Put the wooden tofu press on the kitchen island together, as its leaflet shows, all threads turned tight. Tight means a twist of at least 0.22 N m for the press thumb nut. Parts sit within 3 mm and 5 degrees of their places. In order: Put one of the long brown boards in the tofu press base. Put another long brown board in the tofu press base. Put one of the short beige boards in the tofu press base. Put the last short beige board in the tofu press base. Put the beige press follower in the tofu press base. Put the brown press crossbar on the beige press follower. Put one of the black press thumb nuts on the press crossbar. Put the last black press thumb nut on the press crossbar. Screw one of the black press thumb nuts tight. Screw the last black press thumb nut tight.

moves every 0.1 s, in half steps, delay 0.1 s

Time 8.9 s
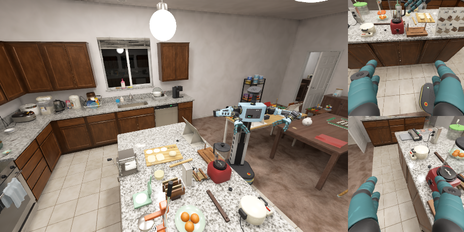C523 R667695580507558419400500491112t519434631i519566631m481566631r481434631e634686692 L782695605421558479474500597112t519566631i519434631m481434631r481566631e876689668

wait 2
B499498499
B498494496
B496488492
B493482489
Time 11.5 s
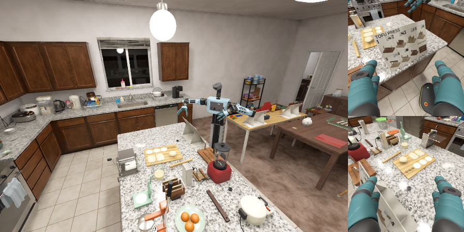C523 R518695715468558425408500539112t519434631i519566631m481566631r481434631e542686829 L632695682420558518523500597112t519566631i519434631m481434631r481566631e745689694

B475438461
B476441462
B477443464
B478446466
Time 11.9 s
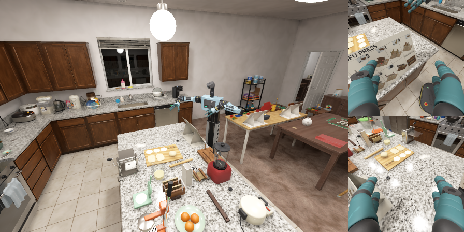C523 R493695757459558429413500550112t519434631i519566631m481566631r481434631e530686868 L602695712423558528534500594112t519566631i519434631m481434631r481566631e716689710

B480450468
B482454471
B484458474
B485463477
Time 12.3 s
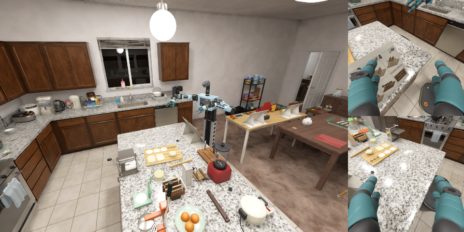C523 R476695794453558433418500558112t519434631i519566631m481566631r481434631e524686900 L580694739426558535543500590112t519566631i519434631m481434631r481566631e693689725

B487468479
B489473482
B492477486
B494483490
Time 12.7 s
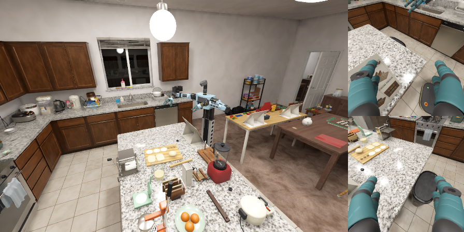C523 R468695819449558436422500563112t519434631i519566631m481566631r481434631e522686922 L568695757429558540549500587112t519566631i519434631m481434631r481566631e680689736

B496488493
B497494496
hold
hold
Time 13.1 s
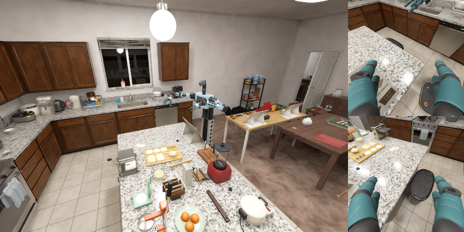C523 R465695829447558438424500565112t519434631i519566631m481566631r481434631e522686930 L563695764430558541551500586112t519566631i519434631m481434631r481566631e675689741

hold
hold
hold
hold
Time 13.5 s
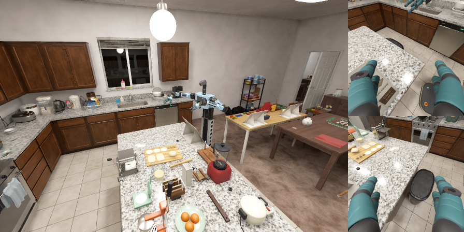C523 R465695828447558438424500565112t519434631i519566631m481566631r481434631e522686930 L564695763429558541551500586112t519566631i519434631m481434631r481566631e675689741

hold
hold
hold
hold
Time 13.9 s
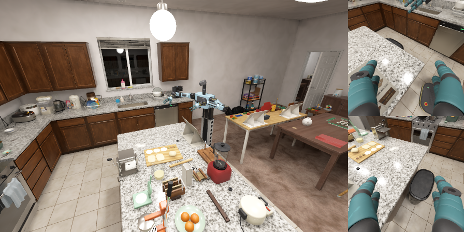C523 R465695828447558438424500565112t519434631i519566631m481566631r481434631e522686930 L564695764430558541551500586112t519566631i519434631m481434631r481566631e675689741

B500497501
B500494503
B500492505
B500489507
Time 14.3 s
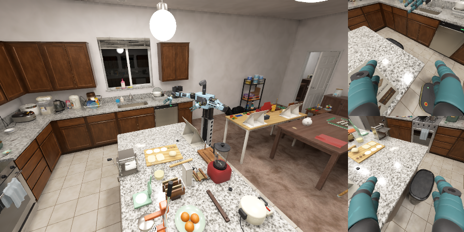C523 R465695828447558438424500564112t519434631i519566631m481566631r481434631e521686931 L564695764429557541550500586112t519566631i519434631m481434631r481566631e675689742

B499486508
B499483509
B500480511
B500477513
